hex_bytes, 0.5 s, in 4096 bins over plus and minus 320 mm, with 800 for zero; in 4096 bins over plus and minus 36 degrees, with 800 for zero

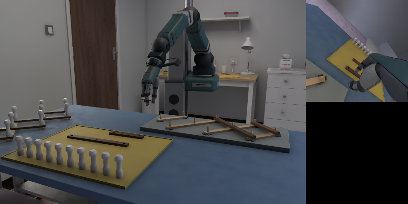R -12 220 994, 0 100 -1, -48 -1 -88, 17, tips 15 24 125, 15 70 125, 6 43 74. Base. Camera 1127, 0 22 98, 100 1 0

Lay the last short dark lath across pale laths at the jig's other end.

7FD801801800800800D108008008008008008008008008005C17E792B
